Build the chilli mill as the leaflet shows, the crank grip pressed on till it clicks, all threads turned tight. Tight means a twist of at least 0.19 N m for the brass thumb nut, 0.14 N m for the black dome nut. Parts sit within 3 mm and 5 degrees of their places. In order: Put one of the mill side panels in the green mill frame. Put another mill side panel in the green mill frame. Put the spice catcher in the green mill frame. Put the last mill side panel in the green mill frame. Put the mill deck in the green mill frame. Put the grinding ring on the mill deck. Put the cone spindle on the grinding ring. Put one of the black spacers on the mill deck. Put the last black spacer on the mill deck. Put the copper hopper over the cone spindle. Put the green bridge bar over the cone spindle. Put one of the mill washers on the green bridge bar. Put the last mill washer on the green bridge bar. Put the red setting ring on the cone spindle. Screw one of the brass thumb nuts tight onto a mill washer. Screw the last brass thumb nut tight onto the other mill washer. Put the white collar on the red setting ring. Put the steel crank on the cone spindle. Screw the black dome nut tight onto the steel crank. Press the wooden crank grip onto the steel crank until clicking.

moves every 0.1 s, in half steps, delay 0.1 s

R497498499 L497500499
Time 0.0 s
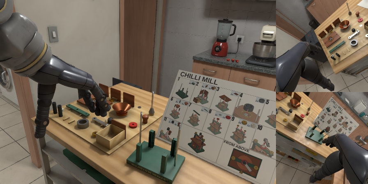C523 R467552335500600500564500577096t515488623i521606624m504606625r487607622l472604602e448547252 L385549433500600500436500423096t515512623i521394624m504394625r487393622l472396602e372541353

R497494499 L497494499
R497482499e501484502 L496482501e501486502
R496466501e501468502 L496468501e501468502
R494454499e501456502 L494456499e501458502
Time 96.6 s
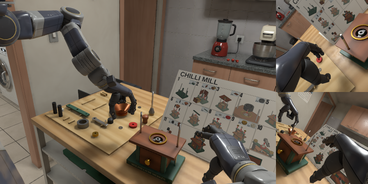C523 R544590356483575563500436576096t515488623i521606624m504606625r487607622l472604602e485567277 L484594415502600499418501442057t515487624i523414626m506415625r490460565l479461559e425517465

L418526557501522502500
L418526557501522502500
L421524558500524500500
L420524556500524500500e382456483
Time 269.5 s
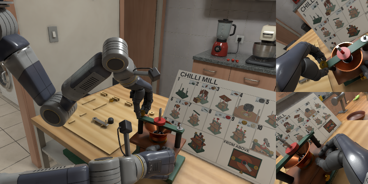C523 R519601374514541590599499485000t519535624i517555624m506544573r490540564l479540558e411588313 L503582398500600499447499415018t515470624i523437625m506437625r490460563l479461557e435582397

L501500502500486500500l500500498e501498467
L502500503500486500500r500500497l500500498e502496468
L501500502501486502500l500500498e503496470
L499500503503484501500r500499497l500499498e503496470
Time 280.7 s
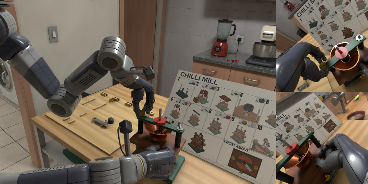C523 R519601374514541590599499485000t519534624i517555624m506544573r490540564l479540558e411588313 L504582397502600499436500423022t515473624i524436625m506436625r490460565l479461558e435581406

L500504504501482502500t501489497i499504499m500505498r500500497l501500498e499504453
L500504504500482500500r500500497l501499498e499502453
L500502504500482500500l500500498e500500458
L502502503501482502500t500489497r500500497l500500498e502496461
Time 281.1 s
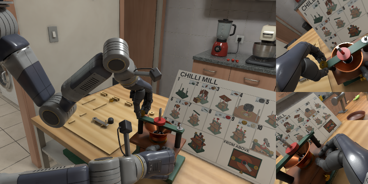C523 R519601374514541590599499485000t519535624i517555624m506544573r490540564l479540558e411588313 L503582398500600499449499414018t515470624i523438625m507437624r490460561l479460555e435583395

L502504503501482502500r500499497l500500498e502496461
L500504504500482500500e501496464
L500502504500482500500e503494467
L500502504501488502500r499499499l500499499e500494474
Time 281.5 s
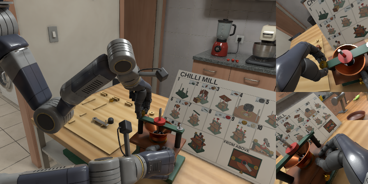C523 R519601374514541590599499485000t519535624i517555624m506544573r490540564l479540558e411588313 L503582398500600499460499409018t515470624i523438625m507437624r490459558l479460553e435582386

hold
L500504504500524500500
L500504504500566500500r500499499l500499499
L500502504500594500500
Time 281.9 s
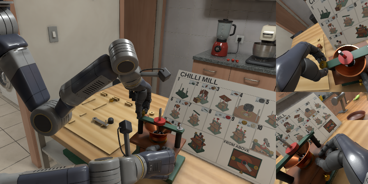C523 R519601374514541590599499485000t519535624i517555624m506544573r490540564l479540558e411588313 L503582398500600500459499409018t515470624i523438625m507438624r490458557l478459552e434582383

L501502502499604498500
L501502502499606498500
L501502502501606497500
L501502502501604497500
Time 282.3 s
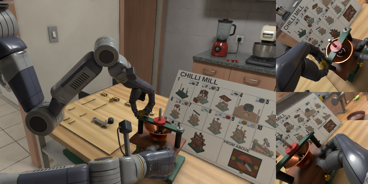C523 R519601374514541590599499485000t519535624i517555624m506544573r490540564l479540558e411588313 L503583398499600499413499451017t516470624i523437625m507438624r490457556l478458551e426587391

L500502500499604498500i500505499m499502500
L502502499499604498500
L502502499499606498500
L502500499499606498500
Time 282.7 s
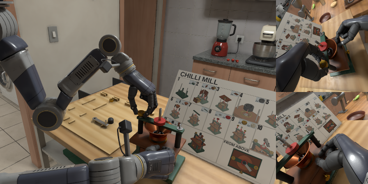C523 R519601374514541590599499485000t519535624i517555624m506544573r490540564l479540558e411588313 L503583398499600500404499527017t516469624i524437625m506438624r490457556l478458551e429586397

L502500499499606498500
L502500499499598498500e549462552
L502500499499582498500e530464580
L502500499500572500500t499490498e520460593
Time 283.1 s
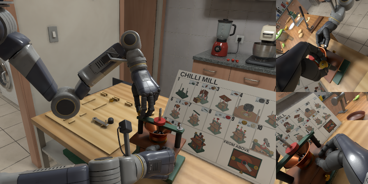C523 R519601374514541590599499485000t519535624i517555624m506544573r490540564l479540558e411588313 L503583398500600500459500591017t516470624i524437625m505438625r490457556l478458551e440578406

L501500497500576500500e524444596
L501500497499588498500e532422593
L500502500498574501500e530424571
L498502501498536501500
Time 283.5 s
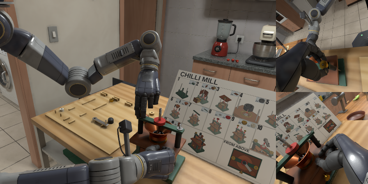C523 R519601374514541590599499485000t519535624i517555624m506544573r490540564l479540558e411588313 L503583398500600500519500598017t516470624i524437625m505438625r490457556l478458551e446566427

L499502498498510501500
hold
L499502498500500500500
Lt499495499i499503499m500502499e497498507
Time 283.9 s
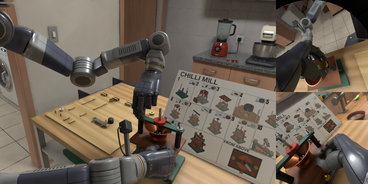C523 R519601374514541590599499485000t519534624i517555624m506544573r490540564l479540558e411588313 L503583398500600499535501594017t515469624i524437625m505438625r490457556l478458551e448560430

L501502497500496500500t500499500i500501500m500501500
L501500497500476500500t500501500i500498500m500499500e480502521
L499502498500436500500t500502500i500497500m500497500e452520537
L500502500500408500500t500502500
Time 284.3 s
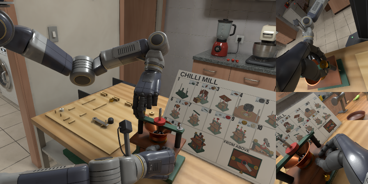C523 R519601374514541590599499485000t519534624i517555624m506544573r490540564l479540558e411588313 L503583398500600499532501595018t515470625i524436626m505438625r490457556l478458551e446560433

L497500499500398500500
L499498498500398500500m500499500
L502498499498398501500m500499500r500500503l500502504e443550483
L502500499498398501500r500501504l500501503
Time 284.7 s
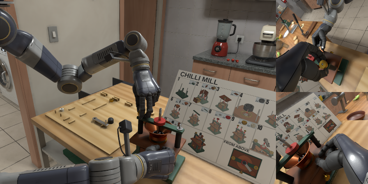C523 R519601374514541590599499485000t519534624i517555624m506544573r490540564l479540558e411588313 L503583398500600500456500590023t515473625i524433625m505435625r490457556l478458551e431572435

L500500500501398502500r500502507l501502506
L499500498501398502500m501499501
L501500497500398500500r500501505l501501504
L502500499500396500500r500500502
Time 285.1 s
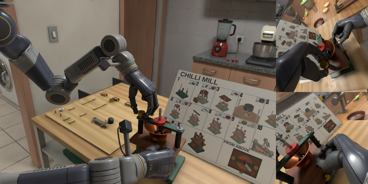C523 R519601374514541590599499485000t519534624i517555624m506544573r490540564l479540558e411588313 L503583398500600500405500532024t515473625i524433625m506434625r490459563l479461557e423580428

L500502500501396502500r500500502l500500502
L500502500499398503500
L502502499499398503500
L503498498501412502500t500498500i500501500m500502500e552490440
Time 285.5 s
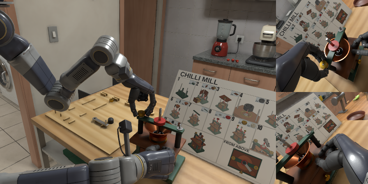C523 R519601374514541590599499485000t519534624i517555624m506544573r490540564l479540558e411588313 L503583398500600499410500456025t515473625i524433625m506433626r490459565l479461559e429581420

L503498498503442501500t501493499i500503500m500504499l500500499e524510410
L500502500502464503500t501488497i499505499m500505498r500500497l501500497e502518400
L497504502502472503500t502487497i499505499m500505498e496512413
L499504503501474502500r500500497e497504427
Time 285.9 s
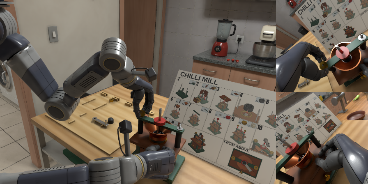C523 R519601374514541590599499485000t519534624i517555624m506544573r490540564l479540558e411588313 L504582398501600499439500420022t514472625i524435625m506436625r490460566l478461559e435582403

L500502504500474500500t501488497i500503499m500504499r500500497l501499498e501500436
L499502503500474500500l501500498e502496442
L501502502501474502500r500500497l500500498e504492449
L501502502501482502500i499503499r500500497l500500498e502492461
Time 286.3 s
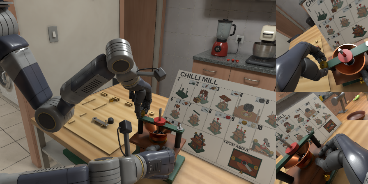C523 R519601374514541590599499485000t519535624i517555624m506544573r490540564l479540558e411588313 L503583398500600499459499409017t514470624i524438625m507437625r490460561l479460555e435582388

Lt502489497l500500498
L500502504500528500500r500499497l500499498e482512502
L500502504500572500500
L501502502500596500500
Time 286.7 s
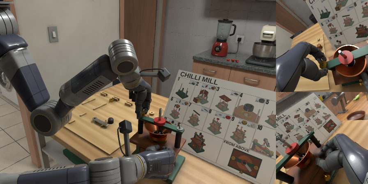C523 R519601374514541590599499485000t519535624i517555624m506544573r490540564l479540558e411588313 L503583398500600499458499409017t515470624i523438625m507438625r490460558l479460553e434582383

L501502502499604498500r499499499l500499499
L501502502499606498500
L501502502501604497500
L503502501501604497500t499489497r500498499
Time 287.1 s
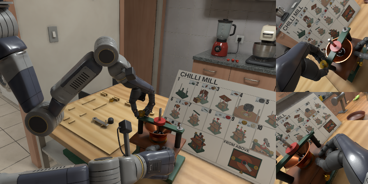C523 R519601374514541590599499485000t519535624i517555624m506544573r490540564l479540558e411588313 L503583398499600499408499462017t516470624i523437625m507438625r490458557l478459551e426587390

L502502499499606498500
L500502500499606498500
L500502500499604498500
L502502499499604498500
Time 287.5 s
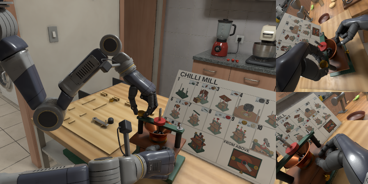C523 R519601374514541590599499485000t519535624i517555624m506544573r490540564l479540558e411588313 L503583398499600500408499538017t516469624i523437625m507437625r490457556l478459551e430585396

L502500499499606498500
L502500499499600498500e545462562
L501500497499586498500t498490497e528462591
L501500497499578498500e520454601
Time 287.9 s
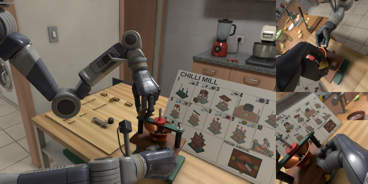C523 R519601374514541590599499485000t519535624i517555624m506544573r490540564l479540558e411588313 L504583398500600500460500592017t517469624i523437625m506438625r490457556l478459551e440578406

L501500497499584498500e525436602
L499500498498590501500e534416594
L497502499498564501500t496489497e528432560
L500502500498526501500
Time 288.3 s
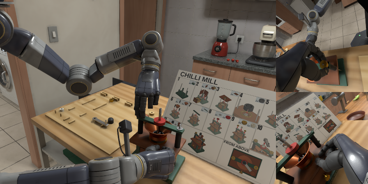C523 R519601374514541590599499485000t519535624i517555624m506544573r490540564l479540558e411588313 L503583398500600500524500597017t517470624i523437625m506438625r490457556l478459551e446564428

hold
Lt495491497m500505498
Lt495492497m500504498
L501500497t498496499i500502500m500502499
L501500497500496500500t501500500i500499500m500499500e495496510
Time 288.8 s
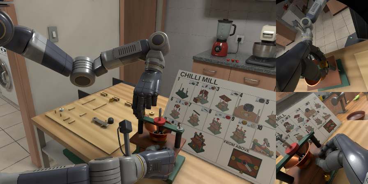C523 R519601374514541590599499485000t519534624i517555624m506544573r490540564l479540558e411588313 L503583398499600499534501594017t517469624i523437625m506437625r490457556l478459551e448560431

L502500499502464499500t500502500i500498500m500498500e472504534
L500500500502422499500m500498500e441530538
L497502499498400501500i500499500
L500500500498394501500
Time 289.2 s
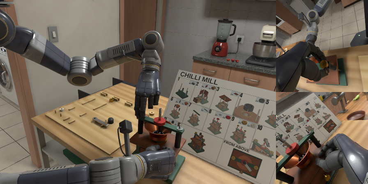C523 R519601374514541590599499485000t519534624i517555624m506544573r490540564l479540558e411588313 L504583398500600501505499600021t517471624i523435625m507435625r490457556l478459551e441563436

L500498500500392500500
L499500498500392500500i500501500
L501500497498392501500
L502500499499392503500
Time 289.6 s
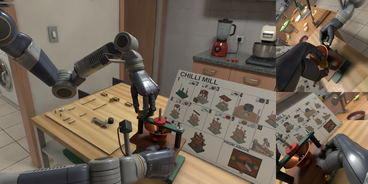C523 R519601374514541590599499485000t519534624i517555624m506544573r490540564l479540558e411588313 L503583398500600500430500572022t517472624i523435625m507435625r490457556l478459551e427576432

L500500500501392502500e490520469
L500500500501394502500
L500500500501394502500
L502502499501392502500
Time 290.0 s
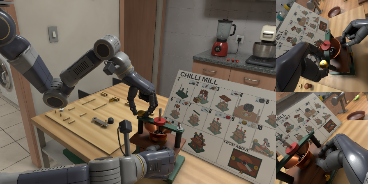C523 R519601374514541590599499485000t519534624i517555624m506544573r490540564l479540558e411588313 L503583398500600499400500498022t517472624i523435625m507435625r490457556l478459551e424581425

L502500499500416500500
L502500499503452501500
L500500500501474502500
L498500501501478502500
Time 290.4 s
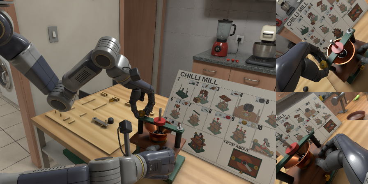C523 R519601374514541590599499485000t519534624i517555624m506544573r490540564l479540558e411588313 L503583398500600499419500441022t517472624i523436625m507435625r490457556l478459551e432580418

L501500502501478502500
L501502502500480500500
L503498498499480498500e509504473
L503496498500478500500e504518430
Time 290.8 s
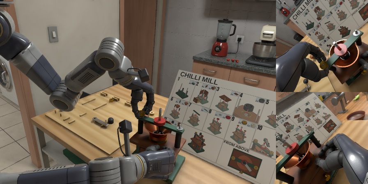C523 R519601374514541590599499485000t519534624i517555624m506544573r490540564l479540558e411588313 L503583398500600500430500429022t517473624i523436625m507435625r490457556l478459551e435579416

L500502500501478502500t501498500e495522412
L498506501501478502500t499500500i500502500m500502500r500503510l501502509e494514426
L499502503500470500500t499498500i500500501m499500500l501502508e500506423
L499500503500462500500t499493499i500502500m500502500r500502506l500501505e503498409
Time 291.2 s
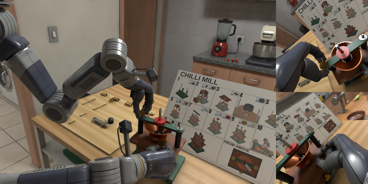C523 R519601374514541590599499485000t519534624i517555624m506544573r490540564l479540558e411588313 L504583398500600499441499419022t517473624i523436625m507435625r490457556l478459551e435582401

L500502500501458502500t500488497i500503499m500503499r500499498l500499498e503490409
L500502500501458502500r500500497l501500497e506482419
L501500502502458499500t502488497i499504499m500504499r500500497l501499498e508480429
L500500504502474499500r500500497l501499498e506484452
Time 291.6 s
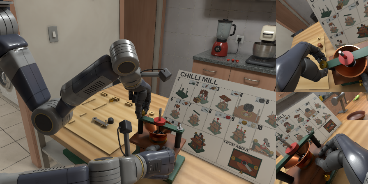C523 R519601374514541590599499485000t519535624i517555624m506544573r490540564l479540558e411588313 L503583398499600499470499405018t514471624i524438625m506437624r490459562l479460556e436580382

L500500504500496500500l500500498
L500502504500530500500r500499497l500500498e478508488
L500502504500562500500t504489498r500499497l500500498
L499500503502580499500l500499498
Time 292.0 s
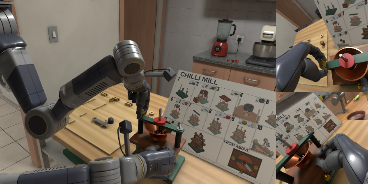C523 R519601374514541590599499485000t519534624i517555624m506544573r490540564l479540558e411588313 L503583398500600499477499403018t513471624i523438625m506438625r490459559l479460554e434579374

L502500503501586497500
L503500501499586498500t499490497i500505498r500499499l500499498
L503500501499586498500
L503500501499586498500t495490497i500506498r499499499
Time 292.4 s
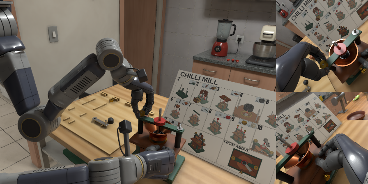C523 R519601374514541590599499485000t519535624i517555624m506544573r490540564l479540558e411588313 L503583398499600499421499438017t519470624i523437625m506440624r490458557l478459552e427585380

L503500501501584497500e500504519
L502498499501556497500
L500498500499522498500t493490497i499505499m500501500
hold
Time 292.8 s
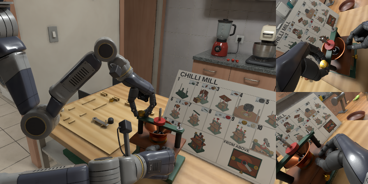C523 R519601374514541590599499485000t519535624i517555624m506544573r490540564l479540558e411588313 L503583398500600500401500487016t519470624i524438625m506440624r490457556l478458551e426586385

L501500502500500500500
Lt495492498i499503499m500503499
L500500504500498500500t498497499i500501499m500501499
L500500504500494500500t501500500i500499500m500499500
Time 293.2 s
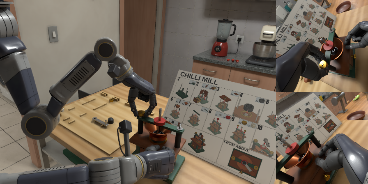C523 R519601374514541590599499485000t519535624i517555624m506544573r490540564l479540558e411588313 L503583398500600500400500492017t517470624i524438625m506438625r489457556l478458551e426586385

L499500503500478500500t500502500i500498500m500498500
L499500503500458500500t500503500i500497500m500497500
L498500501500448500500t499503500i500496500m500496500
L500500500499446503500
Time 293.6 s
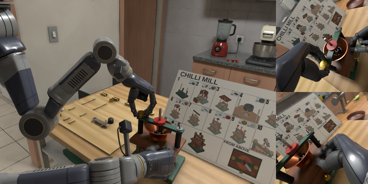C523 R519601374514541590599499485000t519535624i517555624m506544573r490540564l479540558e411588313 L503583398500600500403500475021t518473624i524436625m506436625r489457556l478458551e425586384

L500500500499444503500m500497500
L498500501500446500500t498501500i500498500r500502504l500501501
L497500499502466499500r500501504l501502505
L500500500500488500500t498501500m500499501r500502507l500501504
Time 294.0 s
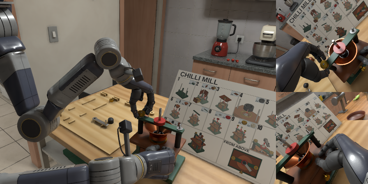C523 R519601374514541590599499485000t519535624i517555624m506544573r490540564l479540558e411588313 L503583398500600499424500435027t517475624i524432625m506432625r490459558l478459551e426585380

L500500500500498500500l501501506
Lt499497500i500501500m500501500r500501506l501501505
Lt499495500i500503501m500505500l501501504
Lm500505500
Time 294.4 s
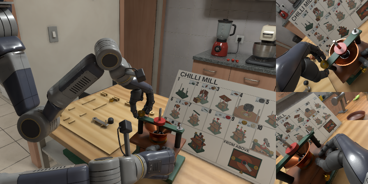C523 R519601374514541590599499485000t519535624i517555624m506544573r490540564l479540558e411588313 L503583398500600500425500433027t515474624i524432625m506432625r490460565l479461558e426585380

Lt500495500i500504500m500505500
Lt500501500i500506500m500505500
Lt500501500i500506500m500505500
Li500501500m500505500
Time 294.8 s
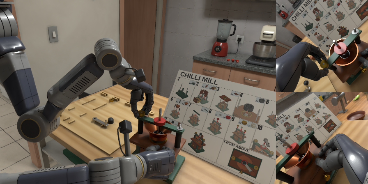C523 R519601374514541590599499485000t519535624i517555624m506544573r490540564l479540558e411588313 L503583398500600500425500433019t515472625i524436626m506438625r490460566l479461559e426585380

Lt500496499i499504499m500502499
Lt501483495i498510496m500507496r500500498l500500499
Lt503474491i498514495m499511494r500500497l501500497
Lt503476492
L500500500r500500497l501499497
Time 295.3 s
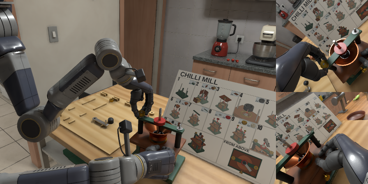C523 R519601374514541590599499485000t519534624i517555624m506544573r490540564l479540558e411588313 L503583398500600500425500433014t514469624i524438625m506442624r490460564l479461558e426585380

L502500499500504500500i497514495r500500497l501500497
L502500499500518500500t503476491i497515495m501507497
L502500499500534500500t503473489i497517494m501508496r500500497l500500498
L502500499500542500500t503470487i496518493m500509495l500500498
